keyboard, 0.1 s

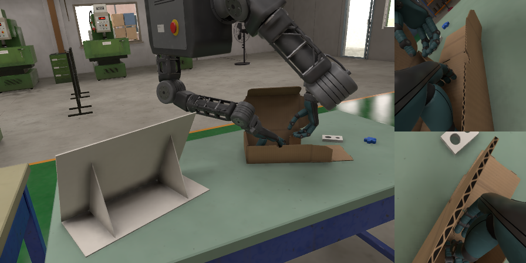R 364 431 1111, -76 65 7, 64 75 -16, 19, tips 16 30 124, 21 63 125, 4 64 126, -12 65 122. L 249 514 1054, 0 100 8, -95 2 -31, 96, tips 15 25 115, 21 -119 116, 4 -120 117, -13 -120 114. Base. Camera 521, -2 35 94, 100 7 0

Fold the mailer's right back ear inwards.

R> d5 r10 s5 i1 q2 l3 x1
